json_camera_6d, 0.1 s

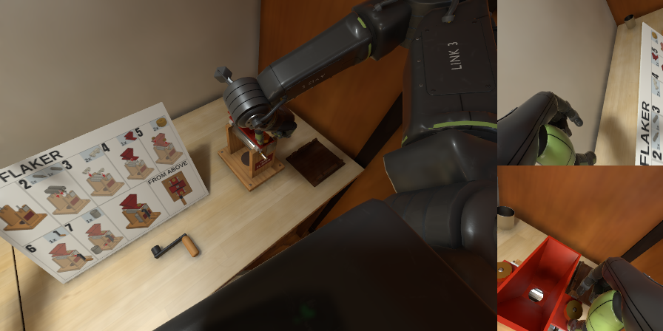R 52 -84 575, -10 43 90, 80 -50 33, 22, tips 9 19 124, 15 68 125, 7 44 74, -10 40 66, -21 39 59. L -516 -71 394, -1 55 83, -23 81 -54, 25, tips 15 -19 125, 15 -74 125, 7 -43 74, -10 -41 66, -21 -39 60. Base. Head -29 56. Camera 1419, 0 -56 -83
{"right": {"position": [0.052, -0.084, 0.575], "rotation": [-0.596, -0.747, 0.295, 0.797, -0.504, 0.333], "gripper": 0.022, "thumb": [0.009, 0.019, 0.124], "index": [0.015, 0.068, 0.125], "middle": [0.007, 0.044, 0.074], "ring": [-0.010, 0.040, 0.066], "little": [-0.021, 0.039, 0.059]}, "left": {"position": [-0.516, -0.071, 0.394], "rotation": [0.973, 0.200, -0.119, -0.232, 0.809, -0.541], "gripper": 0.025, "thumb": [0.015, -0.019, 0.125], "index": [0.015, -0.074, 0.125], "middle": [0.007, -0.043, 0.074], "ring": [-0.010, -0.041, 0.066], "little": [-0.021, -0.039, 0.060]}, "base": [0.000, 0.000, 0.000], "head": [-0.507, 0.979]}

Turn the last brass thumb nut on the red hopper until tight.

{"right": {"position": [0.051, -0.085, 0.577], "rotation": [-0.592, -0.752, 0.291, 0.799, -0.502, 0.330], "gripper": 0.007, "thumb": [0.018, 0.028, 0.124], "index": [0.015, 0.068, 0.125], "middle": [0.007, 0.044, 0.074], "ring": [-0.010, 0.040, 0.066], "little": [-0.021, 0.039, 0.059]}, "left": {"position": [-0.516, -0.071, 0.395], "rotation": [0.973, 0.200, -0.118, -0.232, 0.808, -0.541], "gripper": 0.024, "thumb": [0.015, -0.019, 0.125], "index": [0.015, -0.074, 0.125], "middle": [0.006, -0.044, 0.074], "ring": [-0.010, -0.041, 0.065], "little": [-0.021, -0.039, 0.059]}, "base": [0.000, 0.000, 0.000], "head": [-0.507, 0.979]}
